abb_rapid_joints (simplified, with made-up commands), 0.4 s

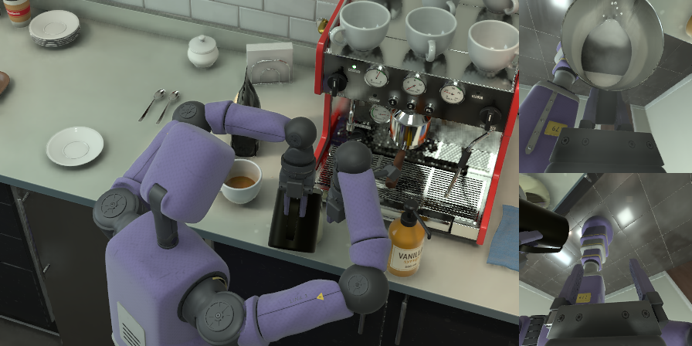R joints 121 42 -80 94 114 -116 59, 334 -150 313, 0 0 -100, 0 -100 0, 68. L joints 114 21 -96 83 121 -90 -79, 357 14 213, -19 -15 -97, 63 -78 0, 20. Torso joints 393. Camera -470 -862 1521, 45 54 -71, 76 -65 -1
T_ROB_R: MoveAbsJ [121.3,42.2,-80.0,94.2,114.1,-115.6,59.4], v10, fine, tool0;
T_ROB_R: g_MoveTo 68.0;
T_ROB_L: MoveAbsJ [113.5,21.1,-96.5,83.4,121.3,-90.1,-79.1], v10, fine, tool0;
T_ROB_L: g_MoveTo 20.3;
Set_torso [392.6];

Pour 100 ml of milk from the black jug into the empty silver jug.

T_ROB_L: MoveAbsJ [113.7,21.0,-96.4,83.3,121.4,-90.3,-79.1], v10, fine, tool0;
T_ROB_L: g_MoveTo 0.0;
